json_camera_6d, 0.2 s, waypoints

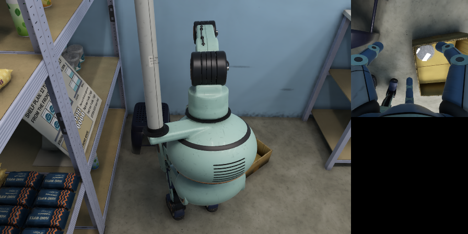R 137 -17 1766, -7 74 67, 100 9 1, 120, tips 0 -69 147, 59 34 147, -59 34 146. Base. Camera 1393, 2 -75 -66
{"arm": {"position": [0.137, -0.017, 1.766], "rotation": [0.048, -0.672, 0.739, 0.996, 0.085, 0.013], "gripper": 0.120, "thumb": [0.000, -0.069, 0.147], "index": [0.059, 0.034, 0.147], "middle": [-0.059, 0.034, 0.146]}, "base": [0.000, 0.000, 0.000]}

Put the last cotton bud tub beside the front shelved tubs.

{"arm": {"position": [0.190, 0.012, 1.785], "rotation": [0.139, -0.685, 0.715, 0.990, 0.121, -0.077], "gripper": 0.121, "thumb": [0.000, -0.068, 0.147], "index": [0.059, 0.034, 0.146], "middle": [-0.059, 0.034, 0.146]}, "base": [0.000, 0.000, 0.000]}
